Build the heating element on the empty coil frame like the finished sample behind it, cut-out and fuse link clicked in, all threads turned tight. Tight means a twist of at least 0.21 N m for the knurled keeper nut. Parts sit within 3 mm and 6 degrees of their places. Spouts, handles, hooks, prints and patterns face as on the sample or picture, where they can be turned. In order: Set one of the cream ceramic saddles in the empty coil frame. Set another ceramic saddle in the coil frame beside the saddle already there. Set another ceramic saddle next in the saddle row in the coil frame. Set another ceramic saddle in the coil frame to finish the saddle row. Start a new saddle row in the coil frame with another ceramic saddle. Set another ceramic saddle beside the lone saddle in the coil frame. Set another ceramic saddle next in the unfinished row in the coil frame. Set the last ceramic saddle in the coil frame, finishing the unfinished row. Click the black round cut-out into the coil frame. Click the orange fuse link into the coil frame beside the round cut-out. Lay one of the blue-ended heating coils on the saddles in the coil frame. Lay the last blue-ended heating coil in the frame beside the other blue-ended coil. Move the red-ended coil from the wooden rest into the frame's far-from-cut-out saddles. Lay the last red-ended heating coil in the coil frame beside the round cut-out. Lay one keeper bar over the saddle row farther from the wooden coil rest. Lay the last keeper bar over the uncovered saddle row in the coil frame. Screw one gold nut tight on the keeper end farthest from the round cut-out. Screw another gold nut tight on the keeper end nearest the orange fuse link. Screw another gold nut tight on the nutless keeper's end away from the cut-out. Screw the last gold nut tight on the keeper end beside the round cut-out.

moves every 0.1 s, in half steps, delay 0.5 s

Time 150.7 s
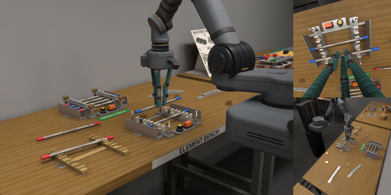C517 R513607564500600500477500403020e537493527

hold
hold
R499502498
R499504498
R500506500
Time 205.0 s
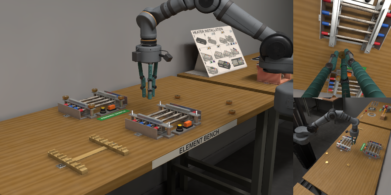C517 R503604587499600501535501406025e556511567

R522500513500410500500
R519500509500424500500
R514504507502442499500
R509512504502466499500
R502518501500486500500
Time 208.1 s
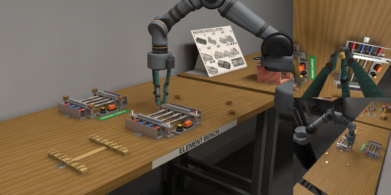C517 R513612592500600500599500515025e561509573

R500500500499608498500
R499500498499606498500
R499500498500606500500
R499500498502606499500
R499500498499608498500
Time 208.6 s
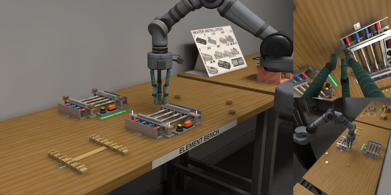C517 R513612592500600500578500438026e560508572

R499500498499608498500
R499500498500606500500
R499500498500606500500
R499500498499608498500
R498500499499608498500
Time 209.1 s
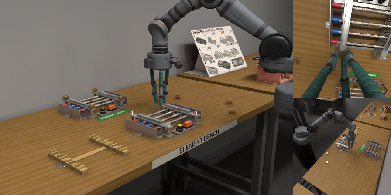C517 R513612592500600500489500401026e559509570

R498500499502608499500
R498500499502606499500
R498500501500606500500
R498500501500608500500
R498500501501608498500
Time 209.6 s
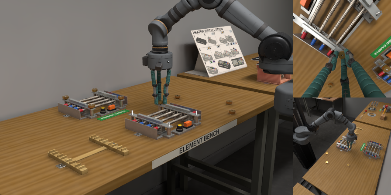C517 R513612592500600499410500457026e558509568

R498500501501606498500
R498500501502606499500
R498500501502608499500
R498500501501608498500
R498500501501606498500e498514486
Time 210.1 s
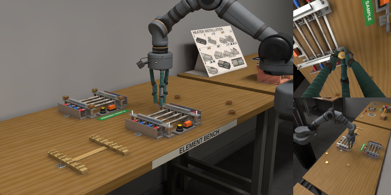C517 R513612592500600499416500554026e558510566

R500500500500602500500
R500500500502592499500
R500500500501556498500
R500500500500520500500
hold
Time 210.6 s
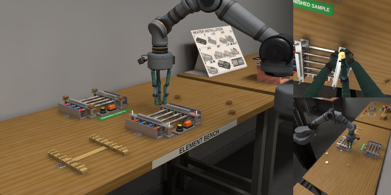C517 R513612592500600500500500600026e558512563

hold
R500502500500468500510
R500502500500432500505
R500500500500408500500
R500500500498396501500
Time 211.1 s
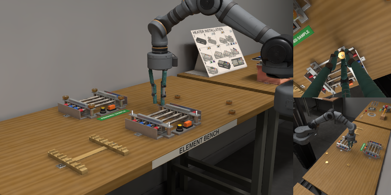C517 R513612592500600500552500585026e558514562

R500500500498392501500
R501500502500390500500
R500500500501390502500
R500500500499390502500
R500500500498388501500
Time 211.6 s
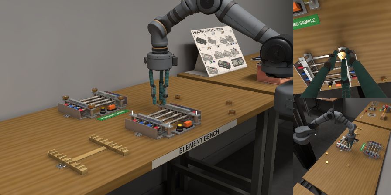C517 R513612592500600500502500600031e558512564

R500500500500388500500
R500500500500390500500
R500498500498390501500
R500500500498390501500
R501500502498390501500
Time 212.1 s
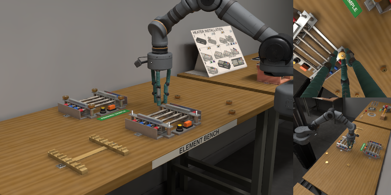C517 R513612592500600500415500552031e558510566

R500500500500390500500
R500500500500390500500
R502500499498390501500
R502500499498390501500
R500500500498390501500
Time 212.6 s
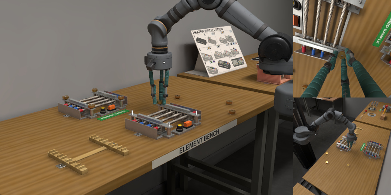C517 R513612592500600500412500452031e558509569

R500500500500388500500
R500500500500388500500
R500500500498390501500
R500500500498390501500
R500502500500390500500
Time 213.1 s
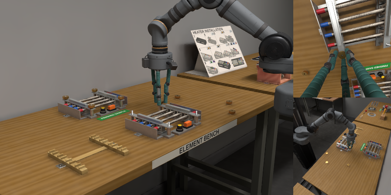C517 R513612592500600500497500400031e560509571

R500500500500390500500
R500500500498392501500
R500500500498402501500
R501500502500420500500
R500500500501454502500
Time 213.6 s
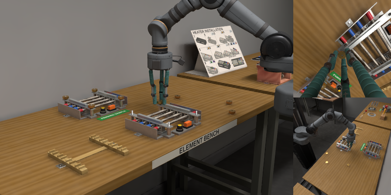C517 R513612592500600500585500448031e561509573

hold
hold
hold
R500500500499524498491
R500500500499550498500e492496492
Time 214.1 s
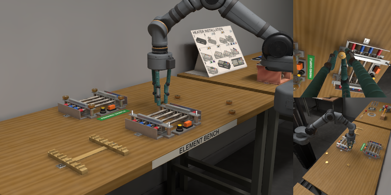C517 R513612592500600500595500531031e562510574

R498500501500578500500
R499500498500600500500
R500500500500608500500
R499500498500610500493
R499500498501612498504
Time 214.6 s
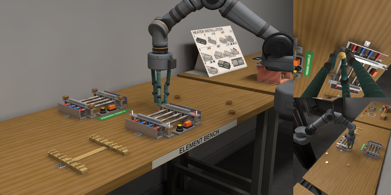C517 R513612592500600500598500522030e561509574

R499500498499612498500
R499500498500610500500
R499500498500610500500
R498500499500610500500
R498498499500610500500
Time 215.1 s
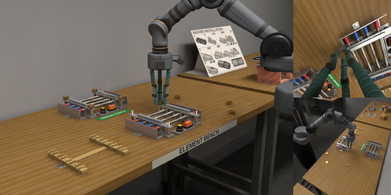C517 R513612592499600500575500433026e560509572

R498498501500610500500
R498498501500612500500
R498498501500612500500
R498498501500610500500
R498498501500610500500
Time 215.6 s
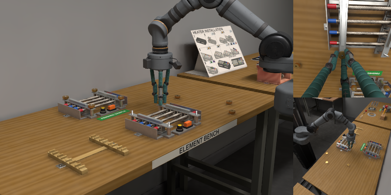C517 R513612592500600500480500402026e559508570

R498498501500610500500
R498498501499612498500
R498498501499612498500
R498498501500610500500
R500498500502610499500
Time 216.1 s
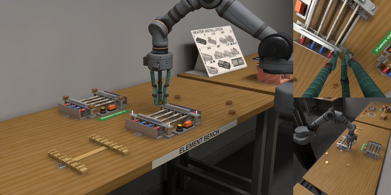C517 R513612592499600500405499468026e558509568

R500498500502610499500e498510484
R500498500500610500500
R500498500500612500500
R500498500501610498500
R500498500499606498500
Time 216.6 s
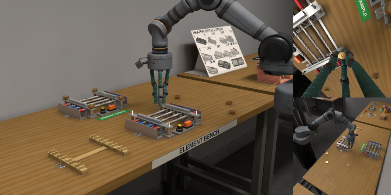C517 R513612592500600500425500566026e558510566

R500498500500596500500
R500498500500558500500
R500498500500520500500
hold
hold
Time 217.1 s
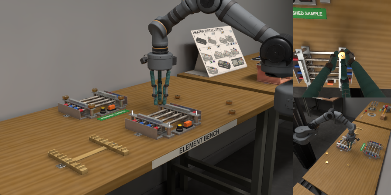C517 R513612592500600500519500598026e558513563

hold
hold
R499496498
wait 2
R499496498500468500510
R499496498500432500505
R499496498500408500500
R502500501500396500500
R501502502500392500500
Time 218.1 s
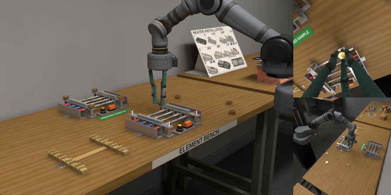C517 R513612592500600500552500585026e558513562

R502502499500390500500
R500500500500388500500
R500500500498390501500
R501500502498390501500
R502500501498390501500
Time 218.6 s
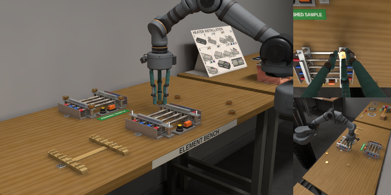C517 R513612592500600500481500598031e558511564

R500500500500390500500
R499500498501390502500
R500500500498388501500
R501498502498388501500
R500500500500390500500
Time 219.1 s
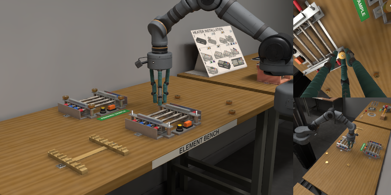C517 R513612592500600500406500533031e558510567

R499500498500390500500
R500500500498390501500
R501500502498390501500
R501500502500390500500
R500500500500388500500
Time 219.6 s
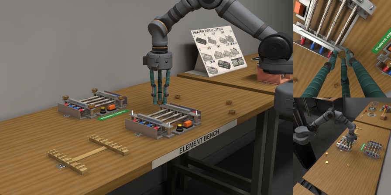C517 R513612592499600500424500435031e559508569

R499500498500388500500
R500502500498390501500
R502500499498390501500
R500500500500390500500
R500500500500390500500
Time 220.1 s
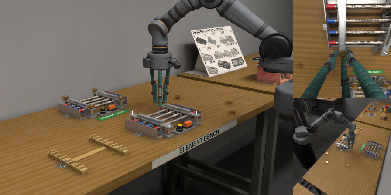C517 R513612592500600500518500402031e560508572

R500500500500392500500
R500500500498404501500
R500500500498420501500
R500500500500454500500
hold
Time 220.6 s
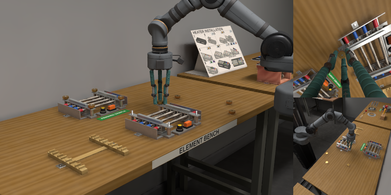C517 R513612592500600500594500467031e561509574

R500500500500498500500
hold
hold
hold
hold
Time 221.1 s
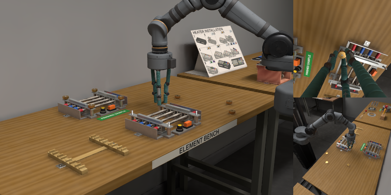C517 R513612592500600500594500534031e561510574

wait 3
R500502500500524500491
R500502500500550500500
R500500500500578500500
R499500498502600499500e494494487
R498500499502608499500
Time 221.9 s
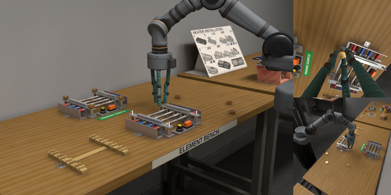C517 R513612592500600500594500534031e561510575

R498500501500610500493
R498500501500610500504
R498500501500612500500
R498500501500612500500
R498500501500610500500
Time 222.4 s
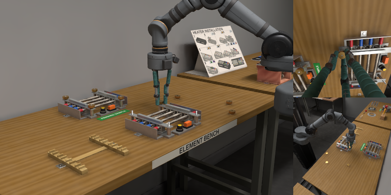C517 R513612592500600500595500470026e560509573

R498500501500610500500
R500500500502610499500
R500500500502610499500
R500500500499612498500
R500500500500612500500
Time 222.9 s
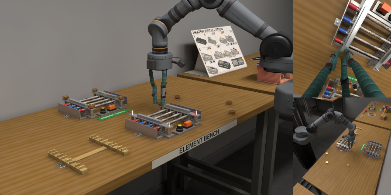C517 R513612592500600500521500402026e559509571

R500500500500610500500
R500500500500610500500
R500500500499610498500
R500500500499612498500e496508485
R500500500500612500500
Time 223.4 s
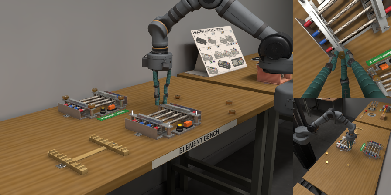C517 R513612592500600500426500433026e559509569

R499500498502610499500
R499500498501610498500
R499500498499610498500
R499500498500610500500
R499500498502610499500
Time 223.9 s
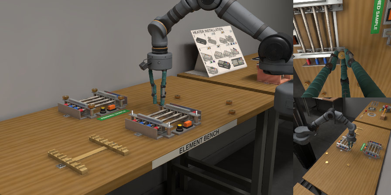C517 R513612592500600499405500530026e558510566

R499500498501610498500
R499500498499606498500
R499500498500596500500
R499500498500558500500
R498500499500520500500
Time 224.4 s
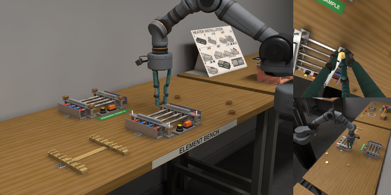C517 R513612592499600500478500597026e558512564

hold
hold
R498500499500466500510
R498500499500432500505
R499500498500408500500
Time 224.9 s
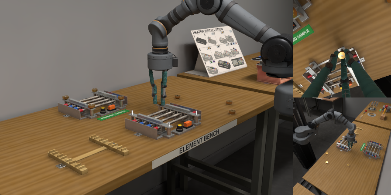C517 R513613592500600500552500586026e558513562

R500500500500396500500
R500498500498390501500
R502500501498390501500
R501500502498390501500
R500500500500388500500
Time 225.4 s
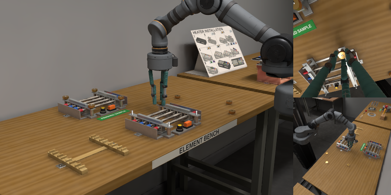C517 R513613592500600500521500598031e557512563

R500500500501388502500
R500500500499390502500
R501500502498390501500
R500500500500390500500
R500500500500390500500
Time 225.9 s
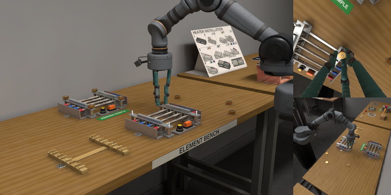C517 R513612592500600500427500568031e557511566

R500500500498390501500
R500500500498390501500
R500500500498388501500
R500500500500388500500
R500500500500390500500
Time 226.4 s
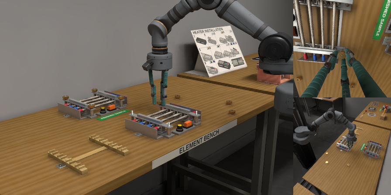C517 R513613592500600501404500471031e558509568

R500500500500390500500
R500500500498390501500
R502500499498390501500
R500500500500390500500
R500500500500388500500
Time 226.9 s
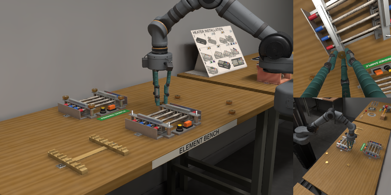C517 R513612592500600500478500403031e559509571

R500500500498388501500
R501500502498390501500
R500500500500392500500
R500500500500404500500
R499500498500422500500
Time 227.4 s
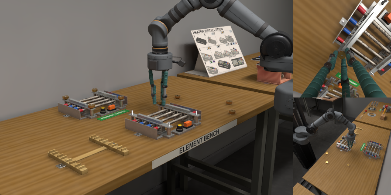C517 R513612592500600500573500432031e560509573

R500500500500454500500
R500500500
hold
hold
R500500500500524500491
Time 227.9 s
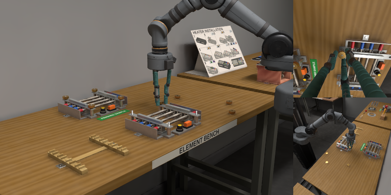C517 R513612592500600500598500521031e561510574

R500500500500550500500
R500500500500578500500
R498500501500600500500
R498500501500608500500e494496487
R498500501500610500494
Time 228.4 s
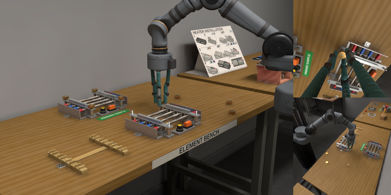C517 R513612592500600500595500532031e561510574

R498500501502610499500
R498500501502610499500
R498500501500612500500
R498500501500612500500
R500500500502610499500
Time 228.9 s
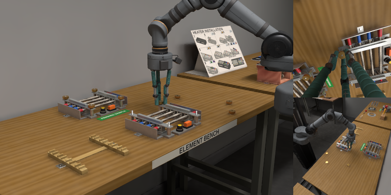C517 R513613592500600500587500451026e560509572

R500500500502610499500
R500500500500610500500
R500500500500612500500
R500500500500612500500
R500500500500610500500
